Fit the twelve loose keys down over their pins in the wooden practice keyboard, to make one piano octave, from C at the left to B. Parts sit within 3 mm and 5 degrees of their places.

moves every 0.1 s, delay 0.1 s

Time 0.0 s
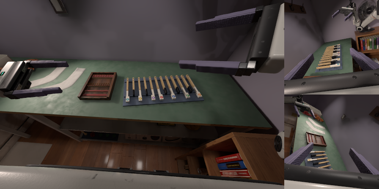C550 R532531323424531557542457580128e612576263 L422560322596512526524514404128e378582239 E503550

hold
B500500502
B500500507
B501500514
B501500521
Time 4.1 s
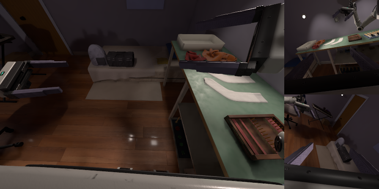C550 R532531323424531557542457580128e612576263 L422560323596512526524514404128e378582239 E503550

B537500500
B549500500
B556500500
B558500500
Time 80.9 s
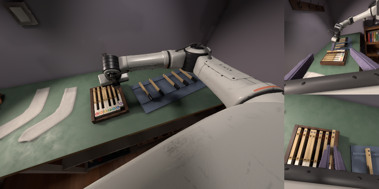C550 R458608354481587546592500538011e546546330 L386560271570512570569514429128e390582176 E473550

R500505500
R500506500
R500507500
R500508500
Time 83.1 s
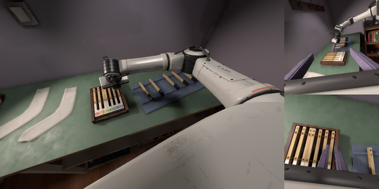C550 R459609354481587546593500538016e546547330 L386560271570512570569514429128e390582176 E473550

R540487493498497499500
R551497491498497498500e549495498
R554500489497497498500e553495494
R554500489497497499500e554494490
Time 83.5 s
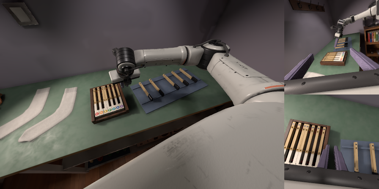C550 R475602351481588544591500541021e562544331 L386561271570512570569514429128e390582176 E473550

R554501490497497499500
R552501490497497498500
R550501490498498498500
R539505492498498499500
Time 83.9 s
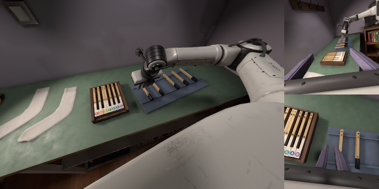C550 R498601347480590539589500545021e587541325 L386559271570512570569514429128e390582176 E473550

R521510496
R508511499499500499500
R503506500
R501502500
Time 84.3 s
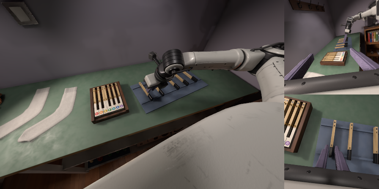C550 R509604345480590538588500547021e598541318 L386560271570512570569514429128e390582177 E473550

hold
hold
R500506500
R499513500
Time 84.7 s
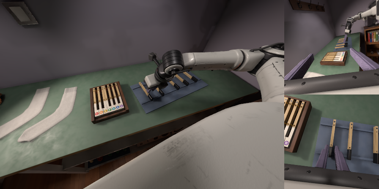C550 R510605345480591537588500547021e598541318 L386560271570512570569514429128e390582177 E473550

R499517500
R500517499
R500515499
R500512500
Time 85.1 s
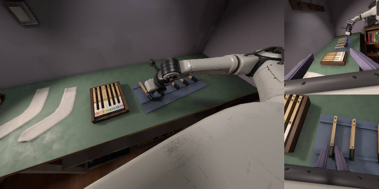C550 R509612344480591537588500547021e598544318 L386560271570512570569514429128e390582177 E473550

R500507501
R500503501
hold
hold
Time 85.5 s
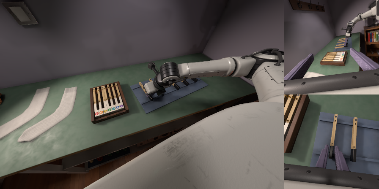C550 R509615345480591537588500547021e597545318 L386560271570512570569514429128e390582177 E473550

R500500500500500500479
hold
hold
hold
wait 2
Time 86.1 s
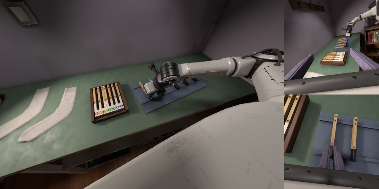C550 R509615345480591537588500547010e597545318 L386560271570512570569514429128e390582177 E473550

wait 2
R500494500e501495500
R500486500e502491500
R500474499
R496465499
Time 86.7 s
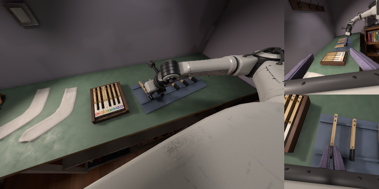C550 R509612345480591537588500547010e598544318 L386561271570512570569514429128e390582176 E473550

R480470495500501500500
R463481491
R453492490500502499500e448500525
R450498489500502500500e443500522
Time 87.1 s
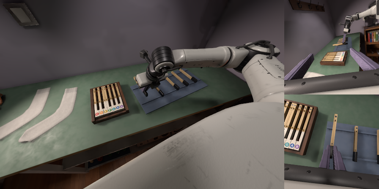C550 R498601342481591537589500545010e589542324 L387561271570512570569514429128e390582176 E473550

R450500487e445500516
R450499487501501501500
R449499488501502501500
R450501488500502500500
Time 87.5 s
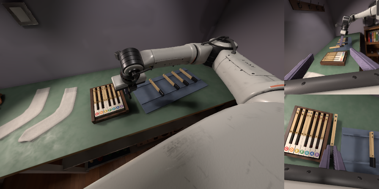C550 R476600336482591538590500543010e563541331 L386560271570512570569514429128e390582177 E473550

R450500488
R450499488500501501500
R450500488501502502500
R450501488501502501500
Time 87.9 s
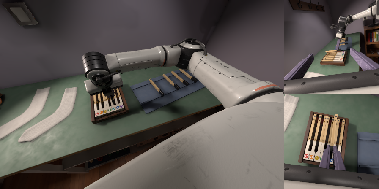C550 R453600330484591538592499540010e538542330 L387560271570512570569514429128e390582176 E473550

R455505489500501501500
R462509491
R477513495501500501500
R492513499
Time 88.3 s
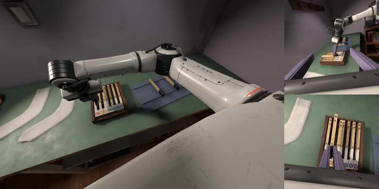C550 R435603325484591539592499538010e519543322 L387560271570512570569514429128e390582176 E473550

R499508500500500501500
R500503501
hold
hold
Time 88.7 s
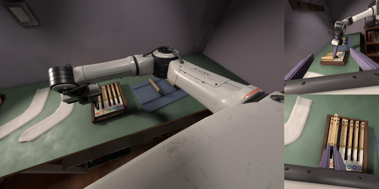C550 R434606325484591539592500538010e517545321 L386560271570512570569514429128e390582176 E473550

R501501500
R501502500
R500503501
R500504501
R500505500
